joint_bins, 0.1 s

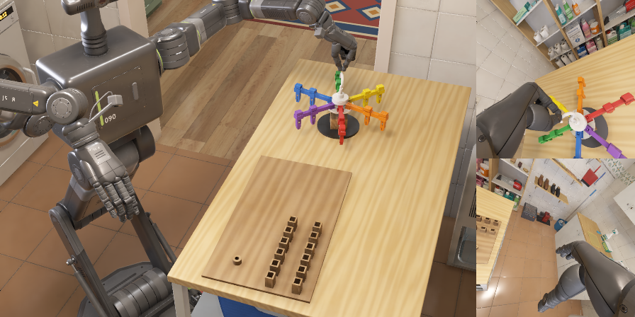R joints -13 135 31 114 107 -55 49, 431 -256 378, 0 0 -100, 100 0 0, 96, tips 15 -12 123, 21 106 124, 4 106 125, -13 107 122, -28 104 102. L joints 101 111 -87 101 67 -73 37, 280 677 229, 0 0 -100, -69 -73 0, 0, tips 14 -41 124, 17 -51 125, 6 -44 70, -10 -41 62, -22 -40 56. Torso joints 373. Base. Camera 1416 -774 1352, -58 51 -63, 68 73 -3

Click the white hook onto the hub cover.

128 128 128 128 128 128 128 255 128 128 128 128 128 128 128 128 128 128 128 128 128 128 128 128 128 129 128 128 127 128 0 129 127 129 128 129 128 128 128 128 128 128 128 128 128 128 128 128 128 128
